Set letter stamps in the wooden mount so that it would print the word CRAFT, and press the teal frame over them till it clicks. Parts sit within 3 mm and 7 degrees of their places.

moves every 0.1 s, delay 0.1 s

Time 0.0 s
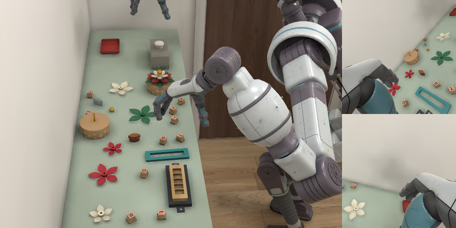C537 R485700685500600500406501533119t521486652i530630654m506630655e564667776 L514718539500600500594500467119t521514652i530370654m506370654e612740493

hold
Li499500500m500502500
Li497500500m500524498
Li494500500m500553482
Li493500499m502567454
Lm503549448
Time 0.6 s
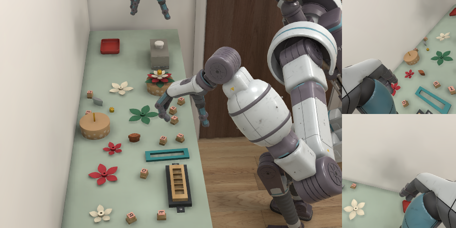C537 R485700685500600500406501533119t521486652i530630654m506630655e564667776 L514718539501600500594500467103t521514652i525371653m505410645e612740493

Lm502522463
hold
Lm500502492
Lm500501494
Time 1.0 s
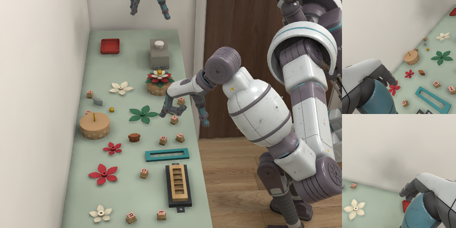C537 R485700685500600500406501533119t521486652i530630654m506630655e564667776 L514718539501600500594500467083t521514652i522374654m508445598e612740493

Ri499500500m500498500
Ri497500500m500476498
Ri494500500m501446482
Ri493500499m502433454
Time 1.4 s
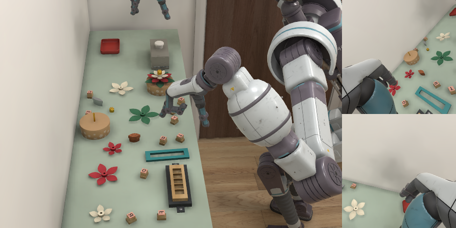C537 R485700685500600500406501533116t521486652i528629654m506615654e564667776 L514718539501600500594500467083t521514652i522374654m508446593e612740493

Rm502451448
Rm502478462
hold
Rm501498492
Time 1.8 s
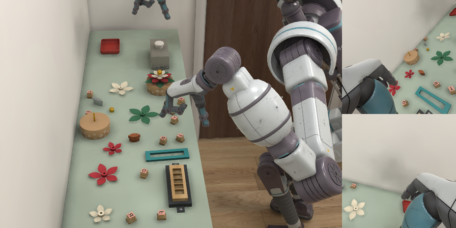C537 R485700685500600500406501533083t521486652i522625654m508555599e564667776 L514718539501600500594500467083t521514652i522374654m508446593e612740493

Rm500500494
Rm500500496 B500502503
B499507511
B497514523
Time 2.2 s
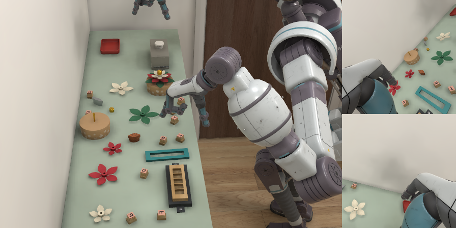C537 R484700683500600499405501532083t521486652i522625654m509554593e562667774 L515718537501600500595499468083t521514652i522374654m508446593e614740491

B495521535
B493527545
B492531552
B491533556
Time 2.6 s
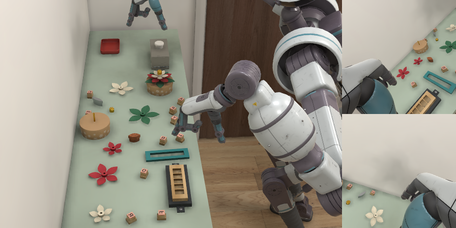C537 R480700650501600500402501520083t521486652i522625654m509554593e547667751 L529718509501600500598499479083t521514652i522374654m508446593e633740476

B491535558
B491534557
B492533555
B493529549
